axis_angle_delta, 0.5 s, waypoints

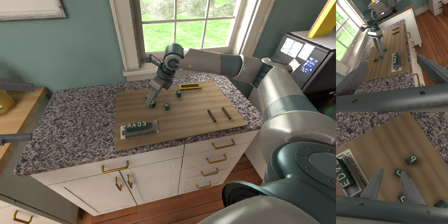R 638 -281 88, 37 23 -90, 51 -86 -1, 46. L 527 101 299, -3 -89 -46, -92 21 -34, 128. Base. Camera 124 -45 550, 60 -39 -70, -54 -84 0

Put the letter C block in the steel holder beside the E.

right position: 2.0 -1.7 -1.6; rotation: -0.03 -0.05 -1.00 8.1
left position: 0.0 0.0 0.0; rotation: -0.97 0.19 -0.16 0.1
base: 0.0 0.0 0.0
